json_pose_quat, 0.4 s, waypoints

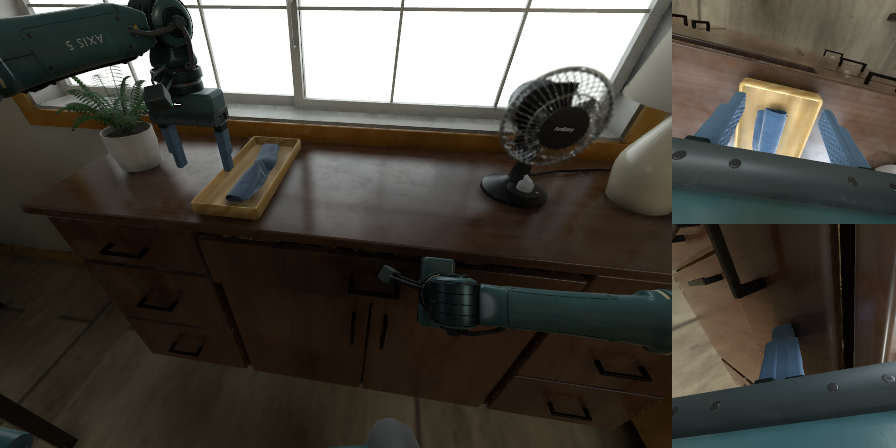R 521 -100 75, 71 0 -70, 70 0 71, 0. L 552 326 298, 0 0 -100, -1 100 0, 80. Base. Camera 114 14 541, 77 13 -62, 16 -99 0
{"right": {"position": [0.521, -0.100, 0.075], "rotation": [0.272, 0.652, 0.654, 0.272], "gripper": 0.000}, "left": {"position": [0.552, 0.326, 0.298], "rotation": [0.001, 0.005, -1.000, -0.001], "gripper": 0.080}, "base": [0.000, 0.000, 0.000]}

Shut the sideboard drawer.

{"right": {"position": [0.548, -0.100, 0.075], "rotation": [0.287, 0.647, 0.646, 0.285]}}
